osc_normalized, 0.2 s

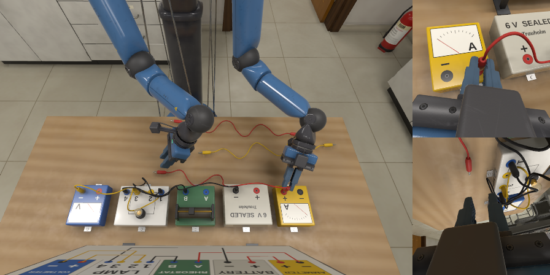R 483 -24 924, 19 -52 -83, 98 17 12, 23. L 549 380 888, 74 -26 -62, -33 -94 0, 11. Base. Camera 754 112 1577, -48 0 -88, -1 100 0

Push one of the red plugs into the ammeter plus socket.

[0.000, 0.000, 0.000, 0.000, 0.000, 0.000, 0.50, 0.000, -0.001, -0.030, 0.000, 0.000, 0.000, 1.00, 0.000, 0.000, 0.000]
